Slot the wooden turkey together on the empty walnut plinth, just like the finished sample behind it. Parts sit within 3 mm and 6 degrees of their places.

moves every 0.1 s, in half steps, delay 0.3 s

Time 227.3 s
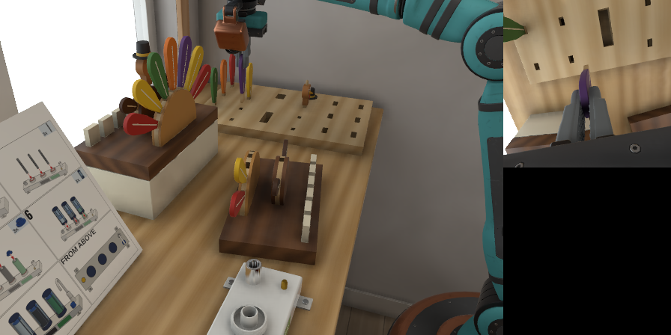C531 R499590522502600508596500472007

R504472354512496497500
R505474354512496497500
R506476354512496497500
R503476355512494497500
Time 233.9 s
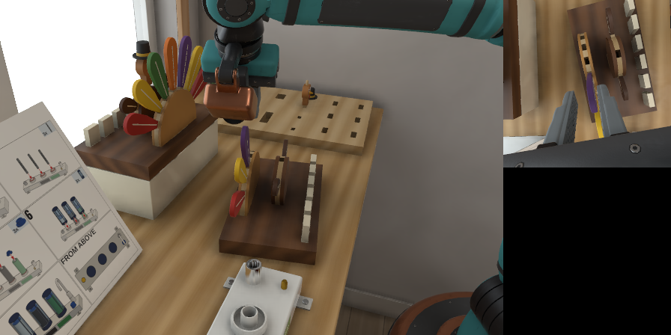C531 R501578429507593536598499482024

R511506649489504504500
R508508649489504504500
R504510648489504504500
R501512649489504504500
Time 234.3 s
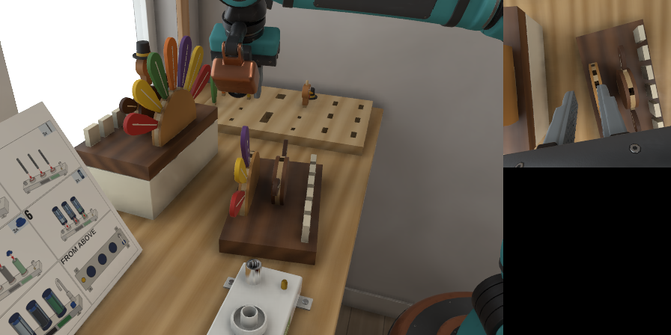C531 R502578451507595531598500480024

R498514648489504505500
R496516646489504505500
R491518646488504503500
R487518645488504503500
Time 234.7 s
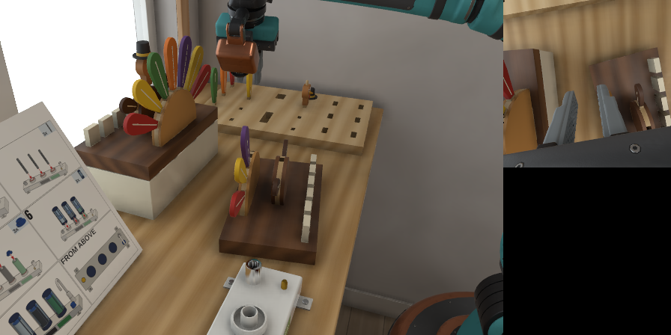C531 R502580475505597524598501478024

R482522644488504503500
R478524644488504503500
R474526643486504503500
R469528642486504504500
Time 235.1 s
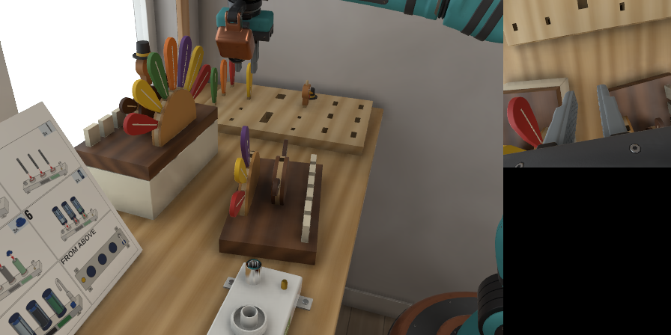C531 R501583498504599517597500476024

R462528638488504503500
R456530636488504503500
R450532632488504503500
R446536630488504503500
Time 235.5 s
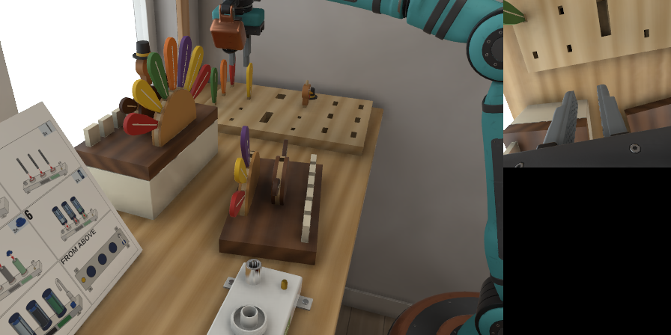C531 R496588521502600509596500473024

R441538621492504502500
R441538609494502502500
R450534584
R461528558
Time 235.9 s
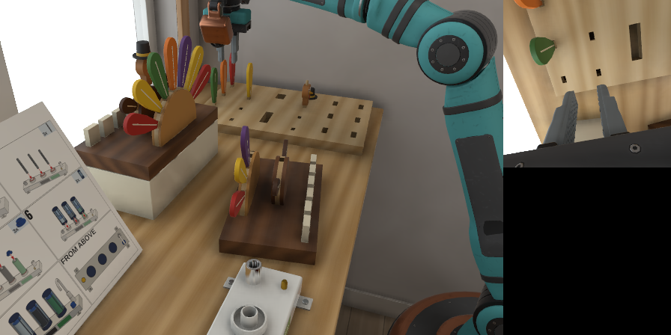C531 R488593542501600502596500471024

R478518530
hold
hold
hold
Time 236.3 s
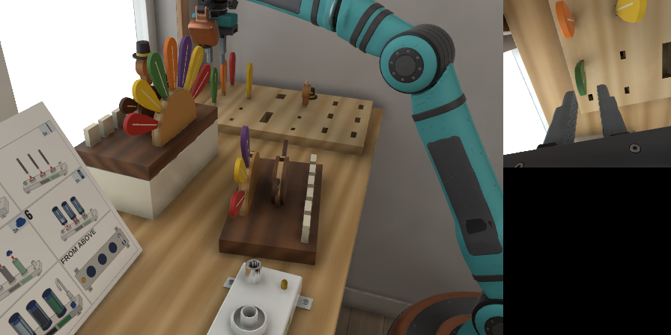C531 R480599556501600500596499471024

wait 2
R501496496
R500496494
hold
R500498494
hold
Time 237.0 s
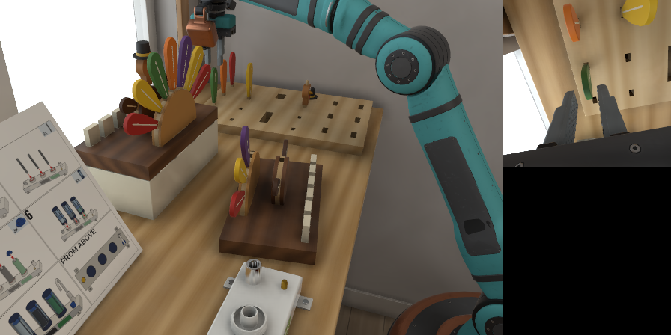C531 R479600557500600500596500471024

hold
hold
R501504498
R501516498500502500500
R501534498
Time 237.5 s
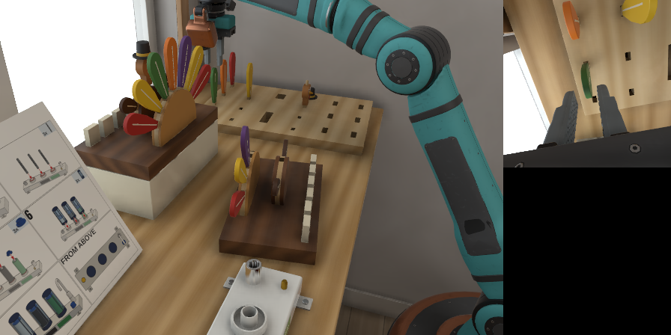C531 R479600556500600500596500471024

R501548497
R501548497501502502500
R501538497
R501522497
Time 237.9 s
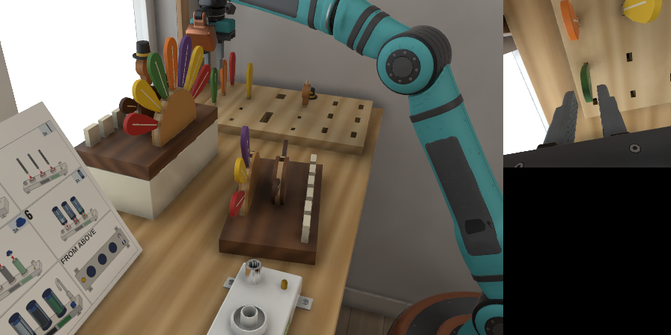C531 R479603556501600500595499470024

hold
hold
R501498497500500500476
hold
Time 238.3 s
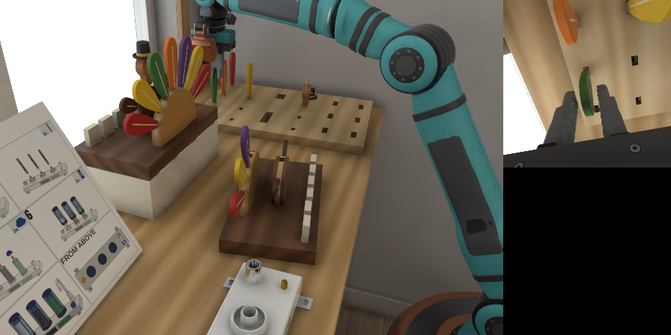C531 R479610556500600500595500469024

hold
hold
R501494497
R501484497
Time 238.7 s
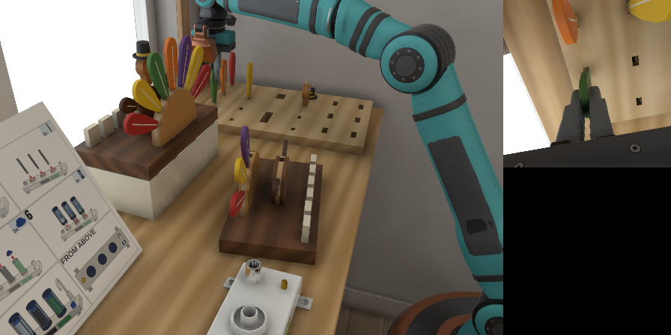C531 R479610556500600500595500469007

R501470497
R503450495
R505434488
R510424465498500501500
R517426436496498501500
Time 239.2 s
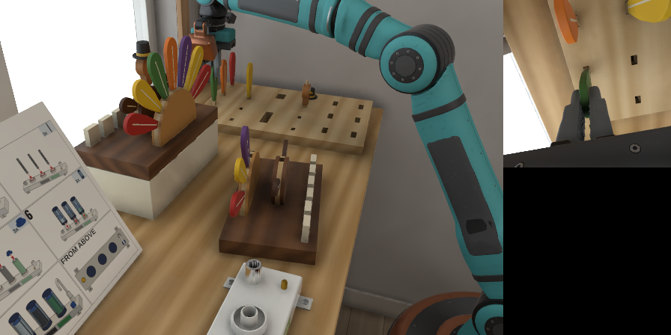C531 R479608556500600500595500469007

R529434400492496501500
R536442377488496502500
R542450361484494503500
R543458355482494503500
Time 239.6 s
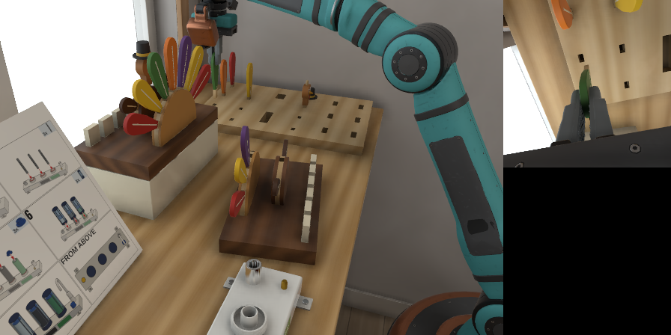C531 R480597551499600499595500470007

R545466351480494504500
R544468350480494504500
R545470350480494503500
R544472349480492503500
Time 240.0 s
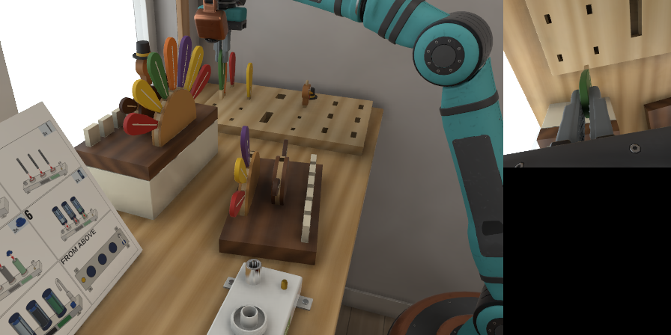C531 R486590530498600491596499473007

R545474350480492503500
R545474349479494505500
R544474348479494505500
R544476349480494504500
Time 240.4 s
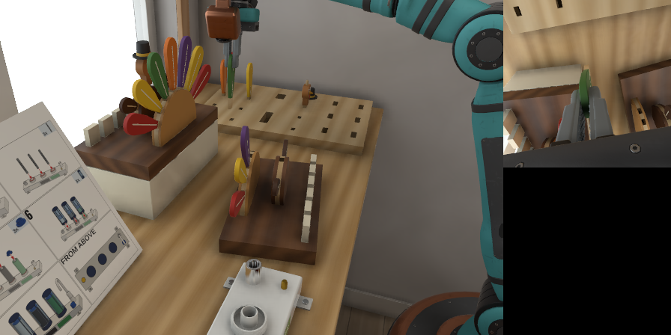C531 R493585506497598481597498476007

R543476349480494504500
R543478352482494504500
R538484366487496505500
R531490384491496504500
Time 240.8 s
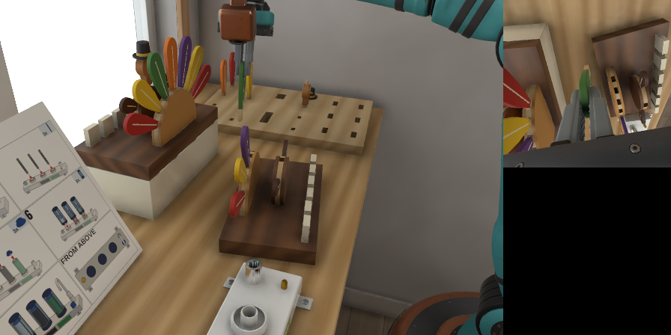C531 R500582483495595470598499480007

R519502417
R511508447
R506510475
R502504489
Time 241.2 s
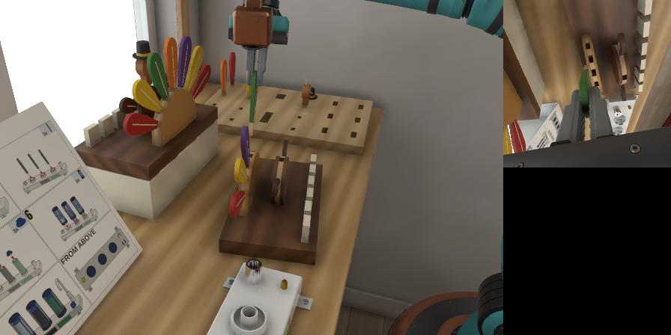C531 R506580462494593464598499482007

hold
hold
hold
hold
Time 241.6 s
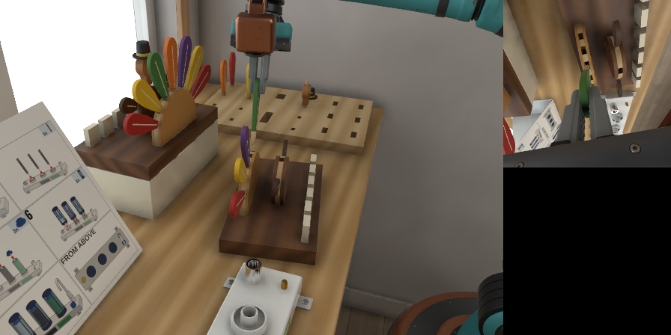C531 R506581457494593463599500483007

hold
R504498501
hold
hold
R502498500
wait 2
R502500498
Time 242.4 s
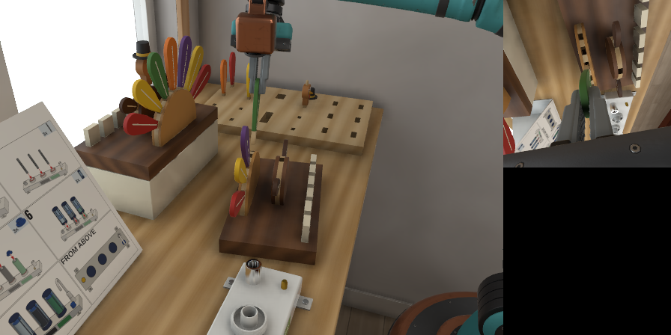C531 R506581457494593463599500483007

R502502498
R501506496
R501508496
R501510494
R501510494
R501510494
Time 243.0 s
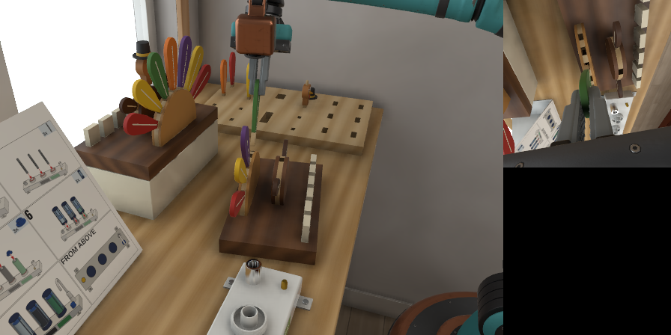C531 R506582457494593463599499483007

R501512494
R501512494
R501512494
R501512494
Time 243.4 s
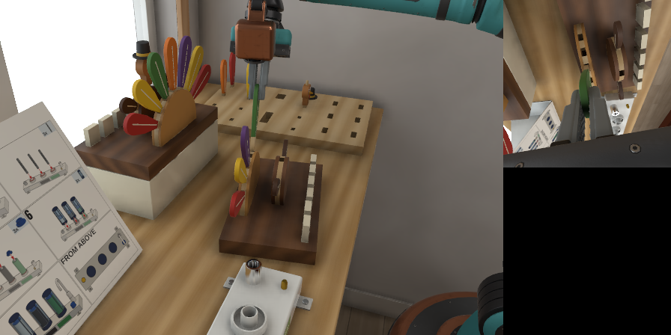C531 R506584456494593463599499483007

R501510494
R501510494
R501510494
R501512494
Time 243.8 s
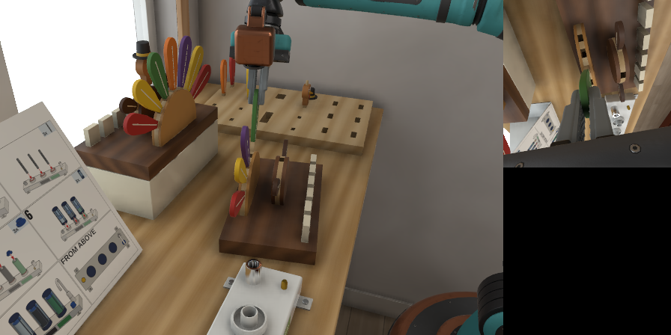C531 R506587455494593463599499483007

R501512494
R501510496
hold
hold
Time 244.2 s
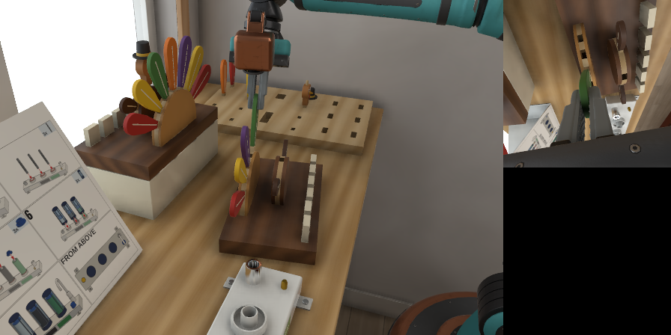C531 R506589455494593463599500483007

hold
hold
R502496500500500500513
hold
hold
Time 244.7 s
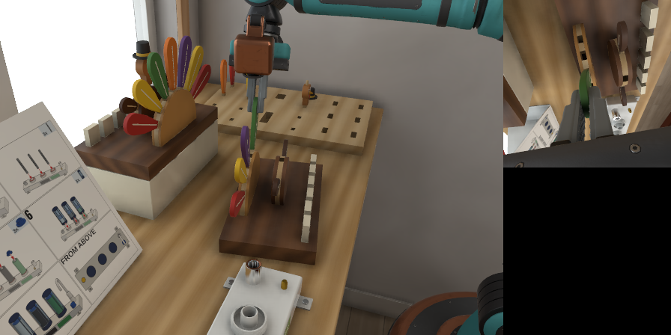C531 R506590454494593463599500483007

hold
R502492502
R503482506
R504462513
R506442521
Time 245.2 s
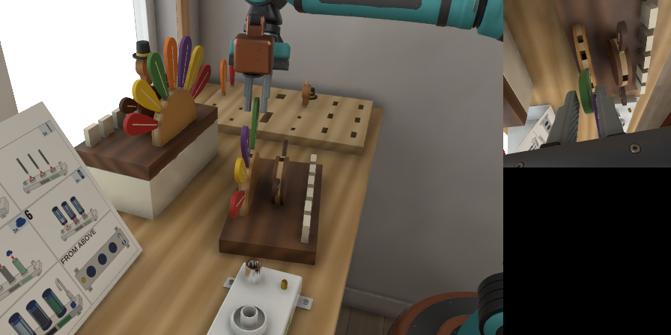C531 R506590454494593463599499483020

R505434532
R505442542
R503462564502502500504
R502482593506502499500
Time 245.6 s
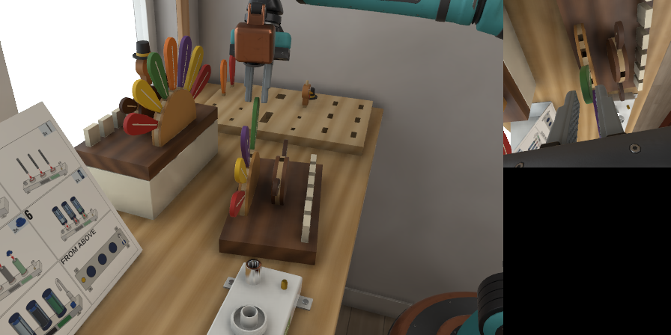C531 R506584457494593463599499483020

R502498617510504496500
R500512636513504496500
R498522647515506495500
R498526649517506495500
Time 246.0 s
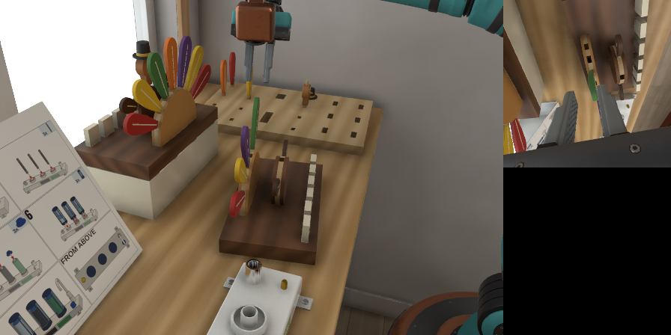C531 R506578467494593464598499482024

R499528649517506495500
R499528649518506496500
R498530650520506496500
R499530650520506496500
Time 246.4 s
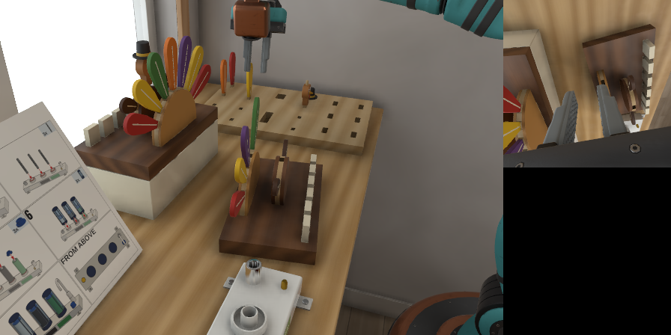C531 R506581490496596471598498479024

R498532648519506495500
R497532649519506495500
R497530649520506497500
R496530650520506497500
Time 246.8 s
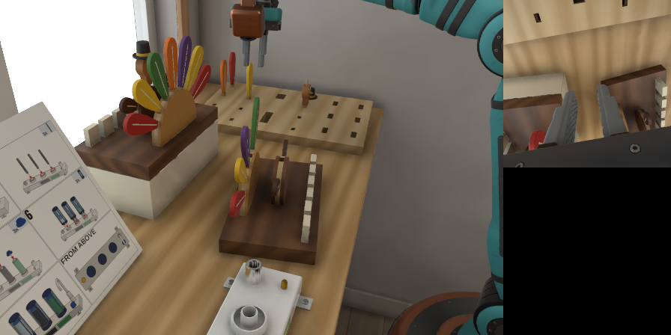C531 R505586514497598481597498476024

R497530648518506497500
R498530646518506497500
R498530642516506497500
R496530633514506498500
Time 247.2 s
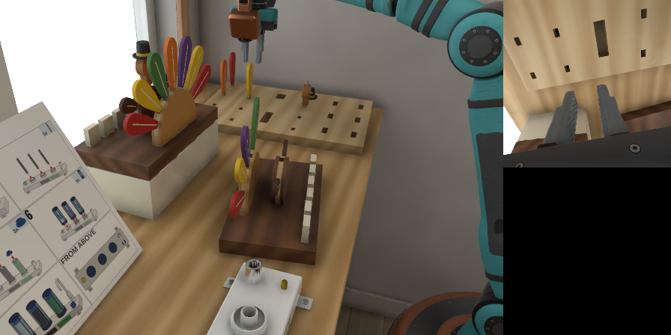C531 R505592538499600490596499472024

R497526612
R498522580
R502514550
R501508523
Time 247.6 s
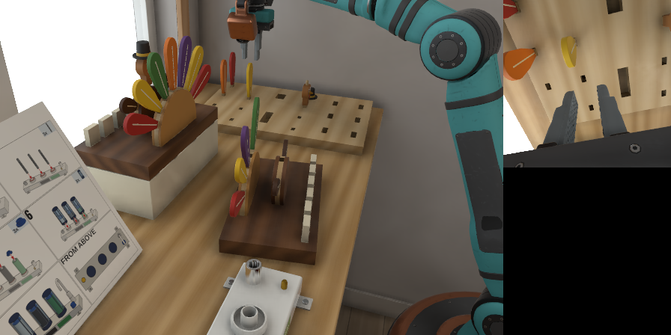C531 R504597560500600498595499469024

hold
R500500500502500499500
hold
hold
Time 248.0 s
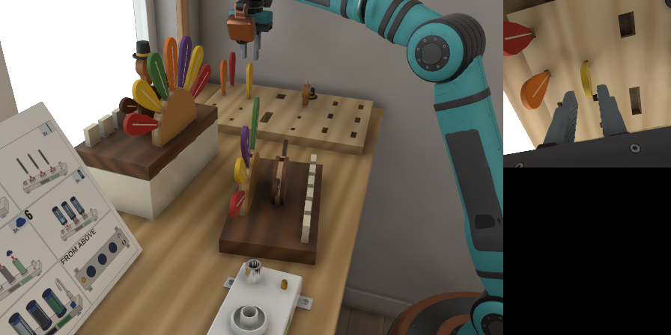C531 R504599569500600499595500469024

R501506497
R501516497
R501534496
R503548495503498501500
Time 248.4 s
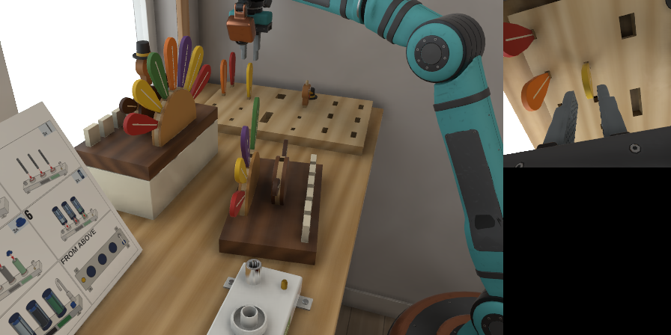C531 R504600569500600500595500469024

R503550495
R503540497
R501522497
R501508497500500500500
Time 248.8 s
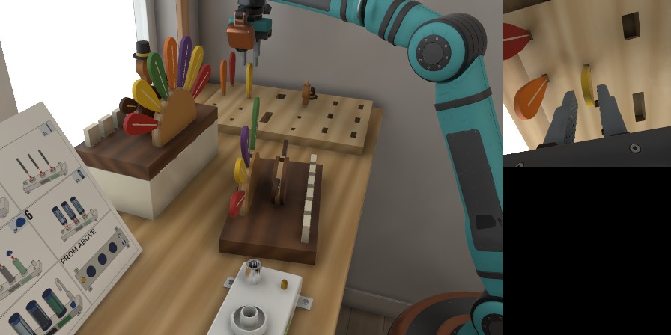C531 R504606569500600500595500469024

hold
R501496497500500500476
hold
hold
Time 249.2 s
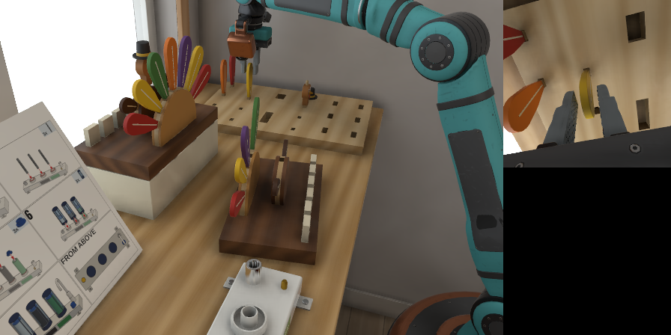C531 R504610569500600501595500469024

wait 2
R501484497
R501470496
R501450496
R502438487
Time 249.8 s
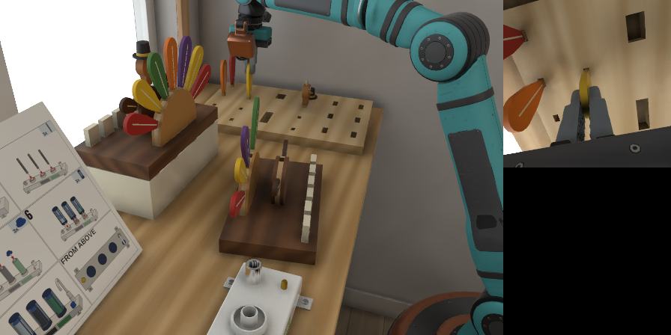C531 R504610569500600500595500469007

R504434465496500501500
R504436436492498501500
R507446397482496504500
R508454367472494505500
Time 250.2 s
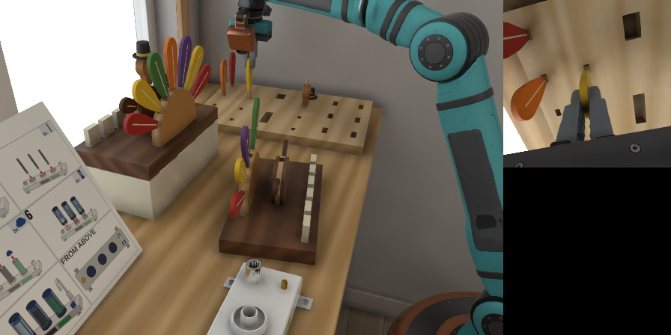C531 R504604569500600500595500469007

R512466350464494507500
R512472342459494508500
R512478336457492509500
R511482335455492509500
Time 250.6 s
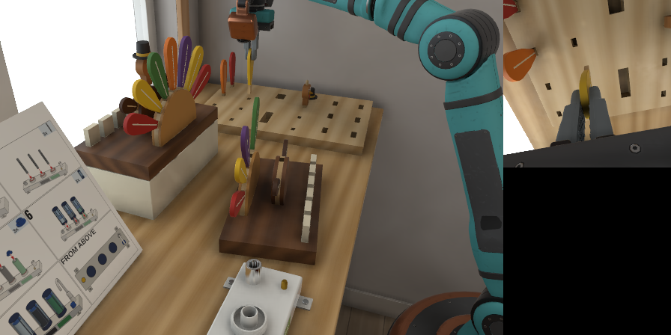C531 R504596556499600493596499471007

R511484335455492510500
R512486336455492510500
R512486337455494511500
R513486335455494510500
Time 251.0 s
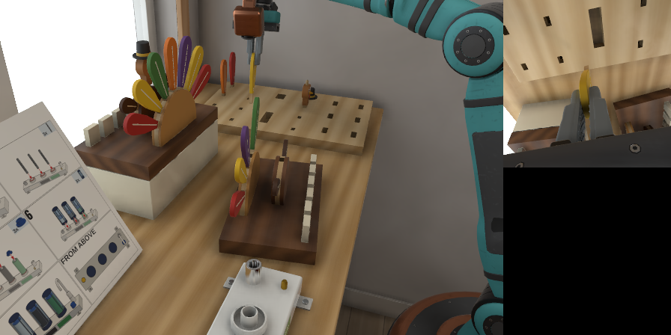C531 R506592531495596472597498475007

R513488335457494511500
R511490338459494511500
R510494347467496509500
R507498362475496507500
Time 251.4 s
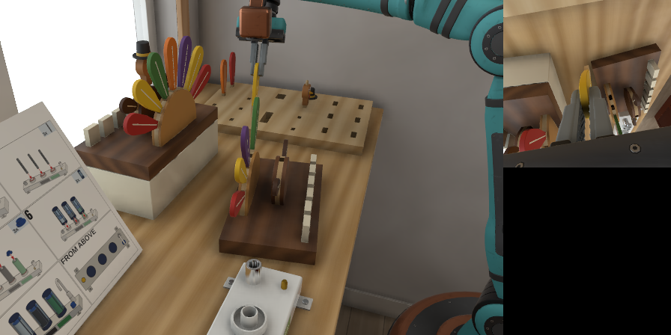C531 R508590506491586450598498479007

R503506394
R501510427
R499512460
hold
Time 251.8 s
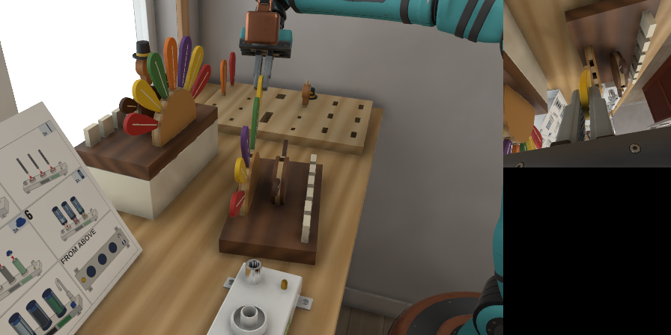C531 R509589481489575434598499482007

hold
hold
hold
R502500498
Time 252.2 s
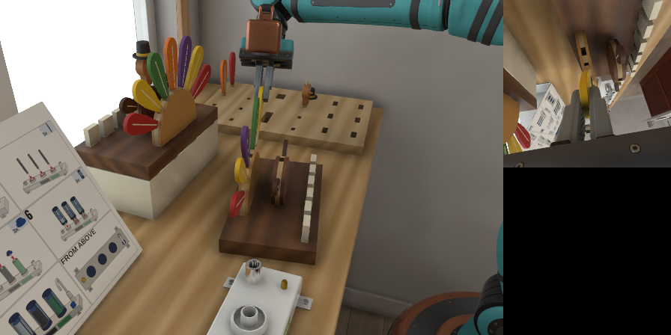C531 R509591472489572432599499483007

R501502496500502502500
R501506494
R500506490
R500508490500500500500
R500508488
R500508490
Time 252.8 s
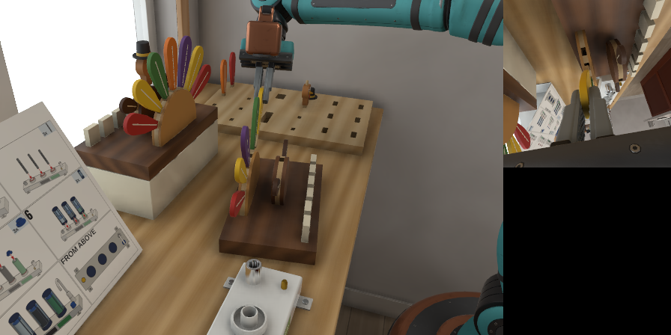C531 R509592472488572432598500483007

R500508490
R500508490
R500508488
R500508488
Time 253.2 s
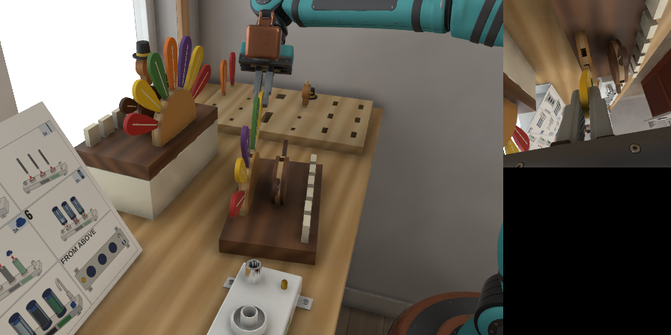C531 R509593470488572432598500483007

R500508488
R500508490
R500508490
R500508490
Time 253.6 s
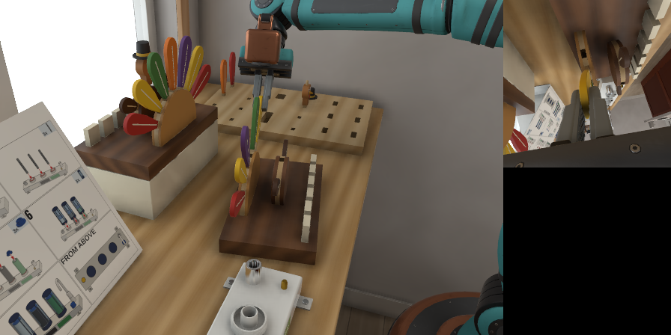C531 R508595469488572432598500483007

R500508488
R500506490
hold
hold
